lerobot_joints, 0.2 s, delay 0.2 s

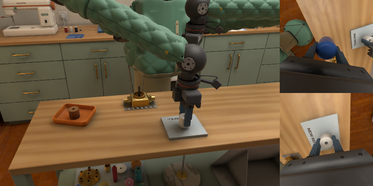R joints -55 145 48 103 114 -66 -31, 779 -182 46, 0 0 -100, 99 -10 0, 37. L joints 106 24 -86 116 107 -93 145, 582 -73 162, 0 0 -100, 79 -61 0, 56. Torso joints 473. Base. Camera 1342 -480 478, -85 22 -47, 25 97 -1
{"right_j1.pos": -54.8, "right_j2.pos": 145.1, "right_j3.pos": 48.4, "right_j4.pos": 103.5, "right_j5.pos": 114.5, "right_j6.pos": -66.4, "right_j7.pos": -31.2, "right_grip.pos": 34, "left_j1.pos": 105.6, "left_j2.pos": 23.9, "left_j3.pos": -86.3, "left_j4.pos": 116.0, "left_j5.pos": 106.8, "left_j6.pos": -92.5, "left_j7.pos": 145.0, "left_grip.pos": 51, "t1.pos": 473.3, "forward.pos": 0.0, "left.pos": 0.0, "turn_left.pos": 0.0}

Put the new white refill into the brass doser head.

{"right_j1.pos": -48.8, "right_j2.pos": 141.8, "right_j3.pos": 49.2, "right_j4.pos": 107.1, "right_j5.pos": 117.1, "right_j6.pos": -70.6, "right_j7.pos": -31.5, "right_grip.pos": 25, "left_j1.pos": 105.6, "left_j2.pos": 23.9, "left_j3.pos": -86.3, "left_j4.pos": 116.0, "left_j5.pos": 106.8, "left_j6.pos": -92.5, "left_j7.pos": 145.0, "left_grip.pos": 40, "t1.pos": 473.3, "forward.pos": 0.0, "left.pos": 0.0, "turn_left.pos": 0.0}
